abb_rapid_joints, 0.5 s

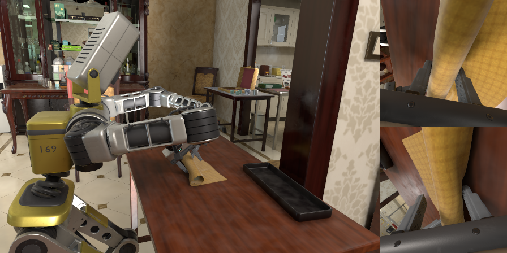R joints 106 27 -107 132 52 -73 20, 406 -24 44, 62 21 -76, -78 -1 -63, 60. L joints 98 24 -101 80 130 -91 -33, 407 61 45, -49 -21 -85, 86 1 -50, 39. Torso joints 239. Base. Camera 103 -914 440, 30 92 -26, 95 -30 4
T_ROB_R: MoveAbsJ [106.1,27.3,-107.2,131.8,52.1,-73.1,19.8], vmax, fine, tool0;
T_ROB_R: g_MoveTo 60.3;
T_ROB_L: MoveAbsJ [98.4,24.2,-101.3,79.9,130.4,-91.3,-33.3], vmax, fine, tool0;
T_ROB_L: g_MoveTo 39.3;
Set_torso [239.1];
Set_base [0.0,0.0,0.0];

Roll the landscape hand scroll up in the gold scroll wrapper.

T_ROB_R: MoveAbsJ [103.0,23.0,-113.4,137.3,29.5,-84.6,30.4], vmax, fine, tool0;
T_ROB_R: g_MoveTo 35.3;
T_ROB_L: MoveAbsJ [93.1,18.2,-100.4,65.2,138.1,-103.7,-36.5], vmax, fine, tool0;
T_ROB_L: g_MoveTo 35.3;
Set_base [-0.1,0.0,0.0];
